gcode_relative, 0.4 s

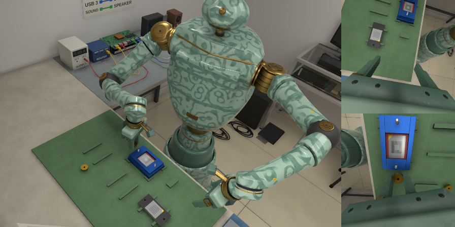R 427 -132 75, -1 0 -100, 100 2 -1, 27. L 514 220 142, -12 -48 -87, -97 24 1, 93. Base. Camera 1040 259 935, -68 -28 -68, -49 86 13

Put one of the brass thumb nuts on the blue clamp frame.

T1 G91 G1 X0.4 Y4.0 Z-0.9 A-0.2 B-0.1 C0.0 S0.0
